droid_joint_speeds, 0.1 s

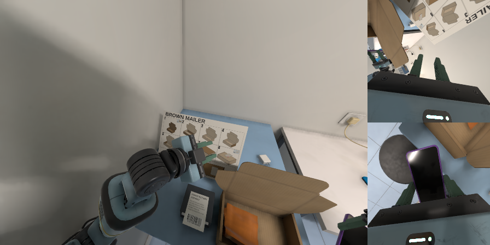R joints -23 53 47 112 83 -99 49, 238 -529 871, 0 30 -95, 79 58 18, 72. L joints 48 3 -42 132 21 -78 -31, 421 -82 1067, 56 -75 -36, 75 26 60, 30. Torso joints 454. Base. Camera 171 0 1381, 78 0 -63, 0 -100 0

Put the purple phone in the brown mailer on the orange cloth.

[-0.68, -0.10, 0.08, 0.80, -0.27, 0.07, -0.60, 0.44, -0.01, 0.00, 0.00, 0.00, 0.00, 0.00, 0.00, 0.73, 0.001, 0.000, 0.000, 0.00]
